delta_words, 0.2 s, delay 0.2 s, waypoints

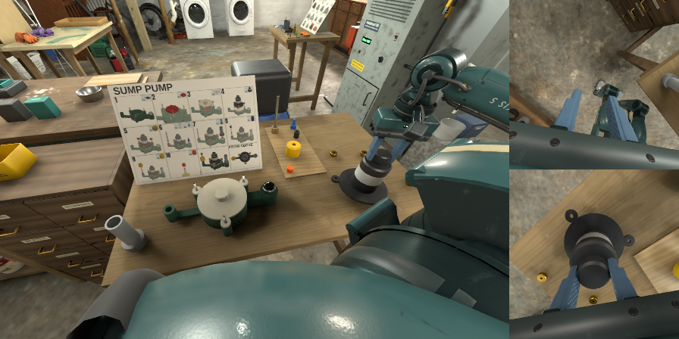R 328 331 357, 1 100 0, -98 1 21, 40. L -495 220 -15, 0 100 -1, 67 0 74, 36. Base. Head -31 47. Camera 485, 0 73 68, 100 0 0

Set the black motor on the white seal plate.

R left 30 up 34 near 3 tipleft 1 close 10 L left 1 tipaway 0 B500501500
